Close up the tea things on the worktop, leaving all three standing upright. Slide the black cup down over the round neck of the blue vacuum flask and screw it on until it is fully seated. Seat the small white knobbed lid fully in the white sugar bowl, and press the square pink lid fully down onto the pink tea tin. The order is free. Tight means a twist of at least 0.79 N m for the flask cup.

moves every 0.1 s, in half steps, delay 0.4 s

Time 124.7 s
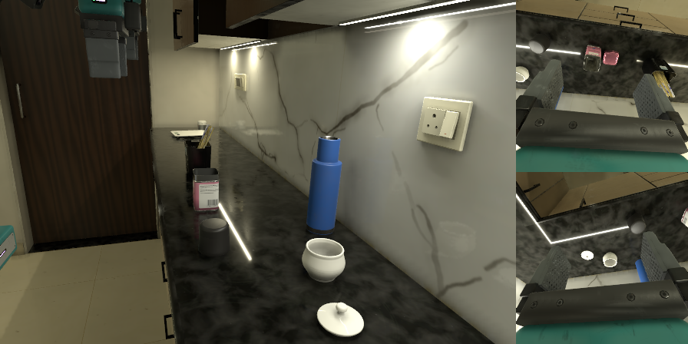C517 R446508385499600500474500597094 L418499481501600500473501596094

hold
L505510503500504500500
L513528510500508500500
L525550519497516500500
L534572527497526500500
L542588533497536500500
L545596534498544497500
L547598534496548495500
L549600535496552495500
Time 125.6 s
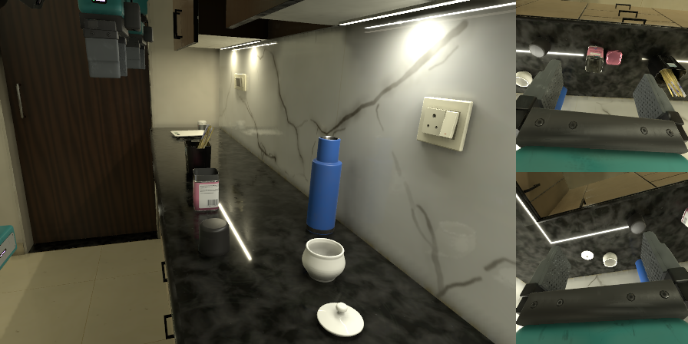C517 R446508386499600500474500597094 L423509485501600498485502599094

L549600535496554495500
L547598537496554495500
L549598535496556495500
L547598534498556494500
L549598535497554492500
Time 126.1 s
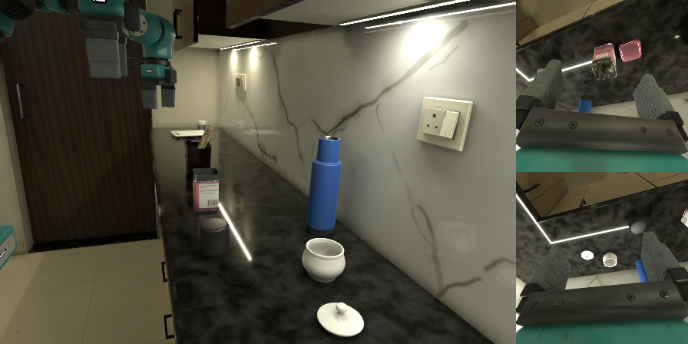C517 R446508386499600500474500597094 L436536495502600494531505595094

L547598537497552492500
L546598535498550494500
L547600534498548494500
L546594532499542493500
L542584530499536493500
